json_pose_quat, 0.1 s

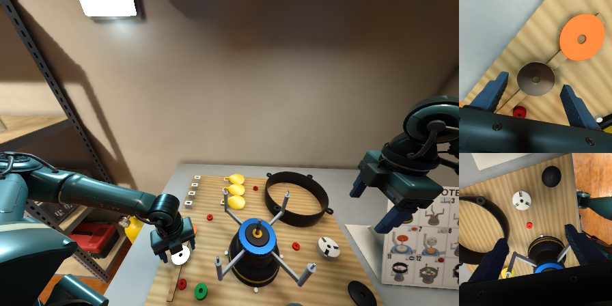R 431 -181 291, 0 0 -100, -97 -26 0, 82. L 283 269 51, 0 0 -100, 74 -68 0, 76. Base. Camera 113 32 582, 79 30 -54, 35 -94 0
{"right": {"position": [0.431, -0.181, 0.291], "rotation": [0.001, 0.793, -0.610, 0.000], "gripper": 0.082}, "left": {"position": [0.283, 0.269, 0.051], "rotation": [0.002, -0.916, -0.402, 0.000], "gripper": 0.076}, "base": [0.000, 0.000, 0.000]}

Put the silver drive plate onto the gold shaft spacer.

{"right": {"position": [0.431, -0.181, 0.292]}, "left": {"position": [0.284, 0.269, 0.047], "gripper": 0.068}}
